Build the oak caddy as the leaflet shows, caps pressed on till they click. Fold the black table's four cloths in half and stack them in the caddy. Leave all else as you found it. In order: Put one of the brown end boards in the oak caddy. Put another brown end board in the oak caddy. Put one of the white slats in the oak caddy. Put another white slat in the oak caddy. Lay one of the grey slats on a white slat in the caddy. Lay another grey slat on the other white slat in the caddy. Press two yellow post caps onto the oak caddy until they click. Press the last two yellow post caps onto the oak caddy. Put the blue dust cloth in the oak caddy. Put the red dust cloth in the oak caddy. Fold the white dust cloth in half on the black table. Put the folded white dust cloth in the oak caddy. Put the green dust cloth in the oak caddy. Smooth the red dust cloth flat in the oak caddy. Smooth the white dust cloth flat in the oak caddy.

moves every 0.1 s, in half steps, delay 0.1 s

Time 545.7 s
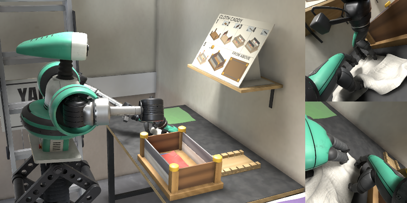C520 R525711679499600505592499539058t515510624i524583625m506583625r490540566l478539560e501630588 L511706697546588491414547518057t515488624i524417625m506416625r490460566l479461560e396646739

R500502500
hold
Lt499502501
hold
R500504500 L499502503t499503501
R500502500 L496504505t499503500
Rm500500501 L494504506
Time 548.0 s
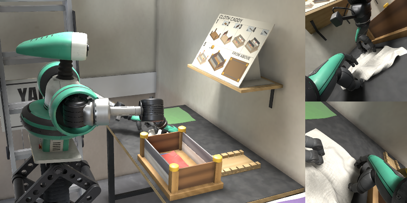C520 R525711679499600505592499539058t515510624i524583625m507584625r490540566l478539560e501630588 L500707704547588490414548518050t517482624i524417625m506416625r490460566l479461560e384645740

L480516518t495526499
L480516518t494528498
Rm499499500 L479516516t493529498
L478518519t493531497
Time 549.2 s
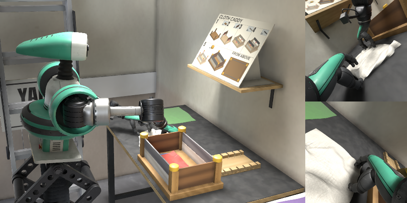C520 R525711679499600505592499539058t515510624i524583625m506583625r490540566l478539560e501630588 L491708710547588490414548518049t517480622i524417625m506416625r490460566l479461560e374643739

Lt494520499
hold
hold
hold
R501490502
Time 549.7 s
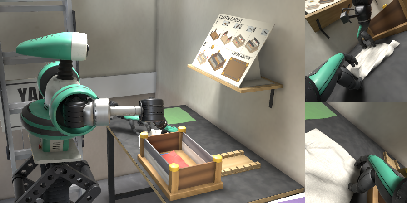C520 R525711679499600505592499539058t515510624i524583625m506583625r490540566l478539560e501630588 L490708711547588490414548518048t517479621i524417625m506416625r490460566l479461560e373643739

R501478502
R505458504
R505444504m500501500
R505434504
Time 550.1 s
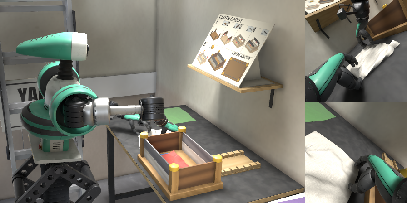C520 R525707679499600505592499539058t515510624i524583625m506583625r490540566l478539560e502627587 L490708711547588490414548518048t517479621i524417625m506416625r490460566l479461560e373643739

R505430504
R505438504
R503448505
R502464503
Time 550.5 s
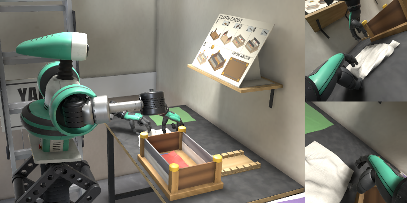C520 R526692679499600505592499539058t515510624i524583625m506584625r490540566l478539560e502620585 L490708711547588490414548518048t517479621i524417625m506416625r490460566l479461560e373643739

R502476503
hold
R501498502
hold
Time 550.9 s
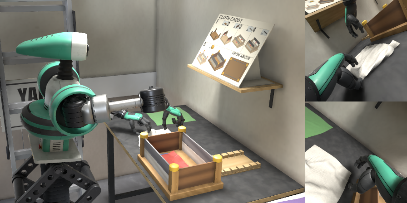C520 R526687680499600505592499539058t515510624i524583625m506584625r490540566l478539560e502618584 L490708711547588490414548518048t517479621i524417625m506416625r490460566l479461560e373643739

hold
hold
hold
R500502504
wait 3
L498510505
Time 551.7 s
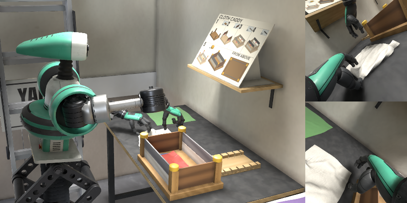C520 R526687680499600505592499539058t515510624i524583625m506584625r490540566l478539560e502618584 L490708711547588490414548518048t517479621i524417625m506416625r490460566l479461560e373643739

L501510502
L503508498
L506508494t495520500
L510508490
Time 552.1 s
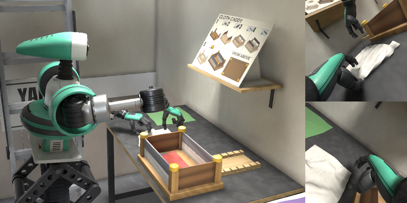C520 R526687680499600505592499539058t515510624i524583625m506584625r490540566l478539560e502618584 L491708710547588490414548518051t515482621i524417625m506416625r490460566l479461560e374642740

L510506485t498517500
L514506483
L514504481t503514501
L513504479t506511501
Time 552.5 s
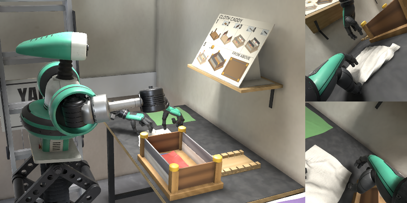C520 R526687680499600505592499539058t515510624i524583625m506584625r490540566l478539560e502618584 L493707707546588491414547518060t507492620i524417625m506416625r490460566l479461560e376642740

L514502476t510508501
L516502475t513506501
L517500472t516504502
L515500473t515501502
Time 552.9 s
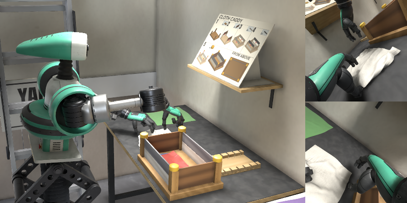C520 R526687680499600505592499539058t515510624i524583625m506584625r490540566l478539560e502618584 L495706704546589491413546519067t508499620i524417625m506416625r490460566l479461560e379643740

L514498476t513500502
L514498476t510499501
L515498478t506498500
L515496478t502497500
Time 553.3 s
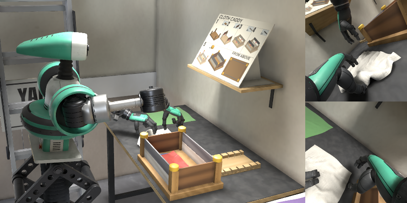C520 R526687680499600505592499539058t515510624i524583625m506584625r490540566l478539560e502618584 L498706699546588491414547519067t521498622i524417625m506416625r490460566l479461560e383644740

R500500500 L514496481t499496500
L514498481t495494502
L515500482t494494502
L517502481
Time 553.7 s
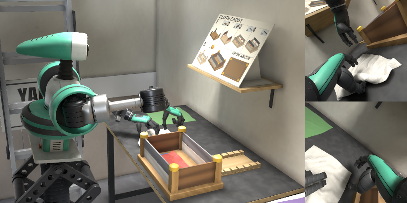C520 R527687680499600505592499539058t515510624i524583625m506584625r490540566l478539560e502618584 L502705695546588490414547518062t519494623i524417625m506416625r490460566l479461560e386647740

L516502480
L516502480
L515502482t499499500
L515502482
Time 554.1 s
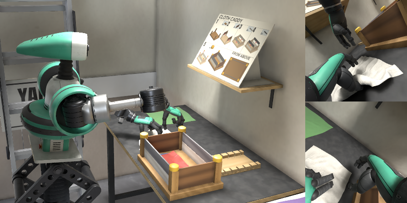C520 R526687680499600505592499539058t515510624i524583625m506584625r490540566l478539560e502618584 L505706690546588490414547518059t516490624i524417625m506416625r490460566l479461560e391650739

L513502486
L509502488
L507502492
L503502494
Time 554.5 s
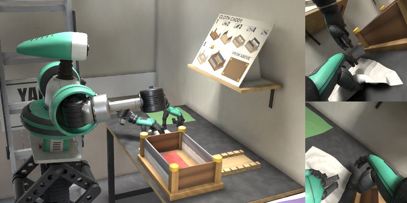C520 R526687680499600505592499539058t515510624i524583625m506584625r490540566l478539560e502618584 L508706688546588490414547518058t514490624i524417625m506416625r490460566l479461560e394652738

Lt501500500
L502502499t502500500
hold
Lt503500501
L501498502
L498492505499498503500
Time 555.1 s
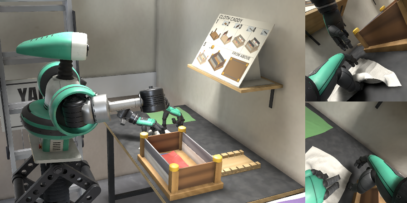C520 R526687680499600505592499539058t515510624i524583625m506584625r490540566l478539560e502618584 L508706687546588490414547518058t514490624i524417625m506416625r490460566l479461560e395652738

L498480513500496504500t503500500
L496468518498492505500t500499500
L498464524498490508500t499500500
L500470532497486511500
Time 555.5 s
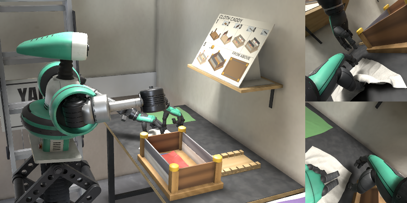C520 R527687680499600505592499539058t515510624i524583625m506584625r490540566l478539560e502618584 L507702690543590491411544514058t517490625i524417625m506416625r490460566l479461560e394648739

L500476537498486513500
L501484538498484513500
L503488537497484511500
L503488537497484511500
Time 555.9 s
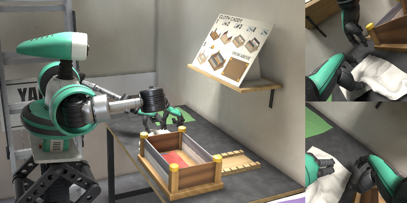C520 R527687680499600505592499539058t515510624i524583625m506584625r490540566l478539560e502618584 L507697698535593494407536503058t516490625i524417625m506416625r490460566l479461560e394643741

L501488538498484513500
L501488538498484513500
L503490537495484512500
L504492537495486512500
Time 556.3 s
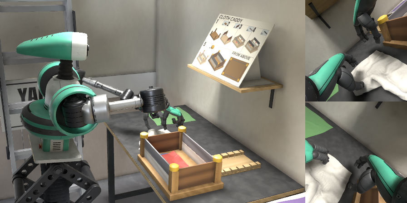C520 R526687680499600505592499539058t515510624i524583625m506584625r490540566l478539560e502618584 L507695706528596495404527491058t516490625i524417625m506416625r490460566l479461560e394640741

R500504500 L506496536497486511500
R500510500503502501500 L510502534497486511500
R500522500504504503500 L513508532496486514500
R500534500505506502500 L517510530496486514500e524496498
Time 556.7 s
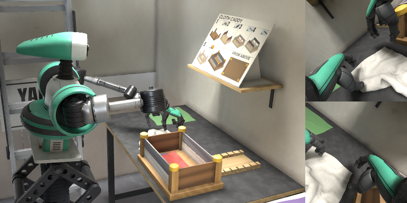C520 R526689680498600506592499538058t515510624i524583625m506584625r490540566l478539560e502619584 L508695714519598494404518480058t516490625i524417625m506416625r490460566l479461560e396639741

R498542501505506502500 L517514530495486512500e528496496
R498546501505506502500 L517516530493486513500
R498548501507506501500 L516522528493486513500
R497550499 L515532526497488511500
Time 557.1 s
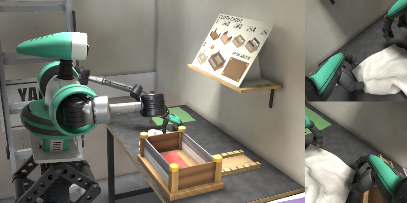C520 R526698681497599510594499534058t515510624i524583625m506584625r490540566l478539560e502623585 L512698721510599490405507469058t516490625i524417625m506416625r490460566l479461560e401638740

R500546500503502501500 L512538518498492508500
R500538500 L508538509
R499528498 L502532503
R499518498 L500520500
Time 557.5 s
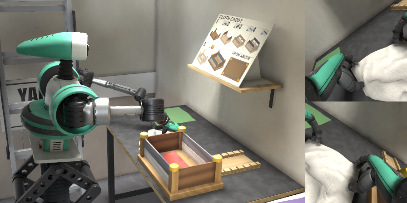C520 R526708681497599512595499532058t515510624i524583625m506584625r490540566l478539560e502629586 L514707724506599489407501464058t516490625i524417625m506416625r490460566l479461560e406641739

R500510500 L499510498
hold
hold
hold
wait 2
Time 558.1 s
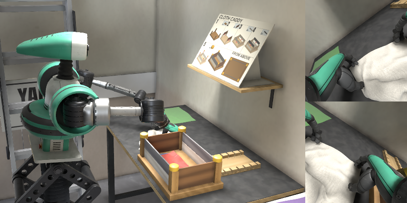C520 R526710681497599512595499532058t515510624i524583625m506584625r490540566l478539560e502631587 L514709724506599489407502464058t516490625i524417625m506416625r490460566l479461560e407642738

R499498498
R498498497
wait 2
L500500500
hold
R500502500 L500502500
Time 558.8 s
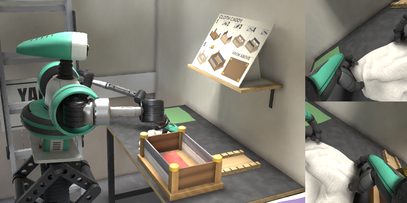C520 R526709681497599512595499532058t515510624i524583625m506584625r490540566l478539560e502630586 L514709724506599489407502464058t516490625i524417625m506416625r490460566l479461560e407642738

R500504500 L499506498
R500506500 L499508498
R500506500 L500506500
R498506501 L502506499
